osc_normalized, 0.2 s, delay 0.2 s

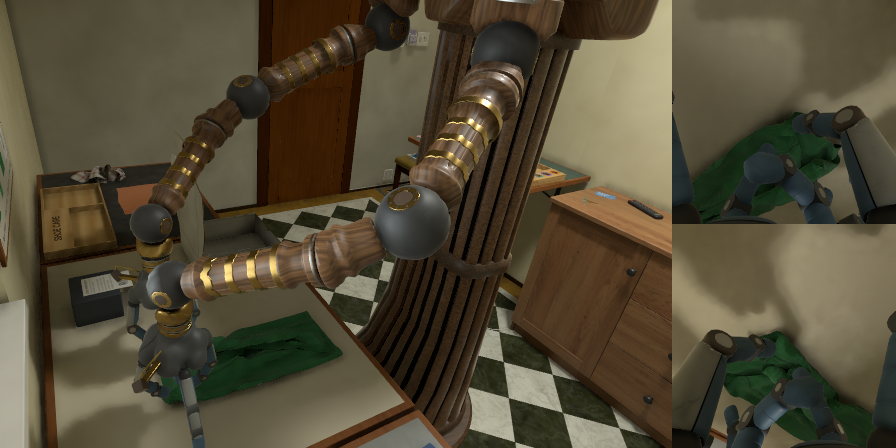R 748 110 819, -2 13 -99, -99 -14 0, 37, tips 0 -27 177, 146 0 157, 0 30 179, 26 0 113. L 739 264 818, 2 -13 -99, 99 14 0, 37, tips 0 27 177, 146 0 157, 0 -29 178, 26 0 113. Base. Camera 759 968 1568, -38 -80 -47, -92 38 9

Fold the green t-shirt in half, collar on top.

[0.000, 0.007, -0.017, 0.000, 0.000, 0.000, 0.63, 0.000, 0.000, 0.000, 0.000, 0.000, 0.000, 0.000, 0.000, 0.000, 0.000, 0.000, 0.000, 0.003, -0.007, -0.016, 0.010, 0.004, 0.000, 0.62, 0.000, 0.000, 0.000, 0.000, 0.000, 0.000, 0.000, 0.000, 0.000, 0.000, 0.000, 0.000, 0.000, 0.000, 0.000]
